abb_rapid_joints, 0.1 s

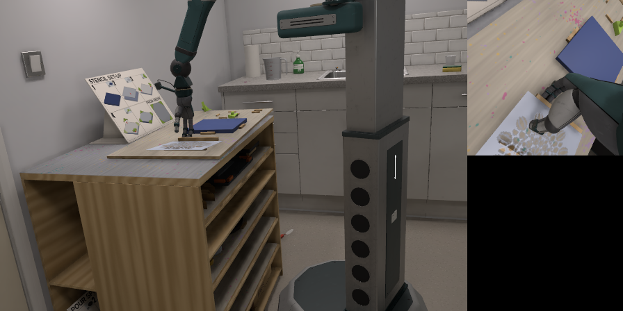R joints -27 76 79 26 97, 528 278 896, -22 56 -80, 28 -75 -60, 54, tips 15 12 124, 21 80 125, 3 81 125. Torso joints 906. Base. Camera -604 1275 1227, 64 -72 -28, -76 -64 -9
MoveAbsJ [-27.5,75.9,78.7,25.6,96.6], vmax, fine, tool0;
g_MoveTo 54.2;
Set_thumb [15.2,11.6,124.4];
Set_index [20.6,80.0,125.1];
Set_middle [3.4,81.5,125.0];
Set_torso [905.7];
Set_base [0.0,0.0,0.0];

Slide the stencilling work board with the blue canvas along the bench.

MoveAbsJ [-30.8,76.1,77.8,26.1,100.0], vmax, fine, tool0;
g_MoveTo 39.4;
Set_thumb [15.1,11.5,124.3];
Set_index [20.4,74.8,124.4];
Set_middle [3.6,68.2,122.1];
